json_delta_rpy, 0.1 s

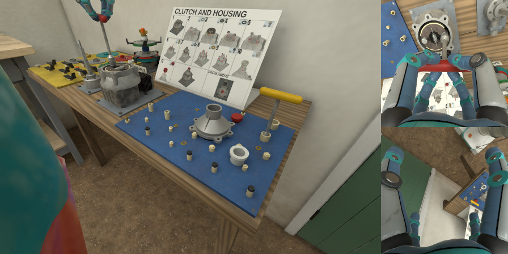R 382 -250 1301, 0 0 -100, 0 100 0, 126, tips 0 -73 123, 72 0 123, 0 72 123, -72 0 123. L 325 634 1054, 0 2 -100, -65 76 2, 18, tips 0 16 122, 17 0 122, 0 -15 123, -15 0 122. Base. Head 47 37. Camera 134 63 1089, 54 58 -61, 73 -68 0

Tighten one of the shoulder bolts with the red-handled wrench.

{"left": {"position": {"x": 0.3, "y": 0.1, "z": 4.0}, "grip": 0.03}}
